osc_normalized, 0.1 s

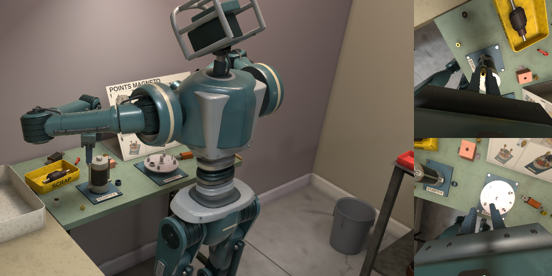R 358 -46 1009, 25 15 -96, 51 -86 0, 30. L 388 238 974, 0 0 -100, 85 -53 0, 12. Base. Camera -1000 974 1891, 65 -61 -46, -64 -76 11

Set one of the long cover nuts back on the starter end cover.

[0.000, 0.000, 0.000, 0.000, 0.000, 0.000, 0.46, 0.000, 0.000, 0.000, 0.000, 0.001, -0.077, 1.00, 0.000, 0.000, 0.000]
